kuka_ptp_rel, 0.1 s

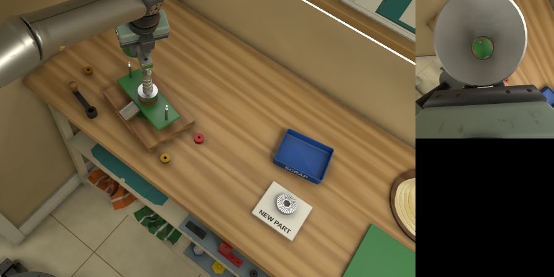R joints -1 41 -10 60 21 74 -70, 706 4 286, 13 22 -97, 86 -52 0, 28. Torso joints 578. Base. Camera 228 -472 1052, 44 23 -87, 60 -79 10

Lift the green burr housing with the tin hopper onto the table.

PTP_REL {A1 -3.66, A2 -0.19, A3 -2.30, A4 3.09, A5 0.80, A6 -4.16, A7 6.88}
GRIP(1.3)
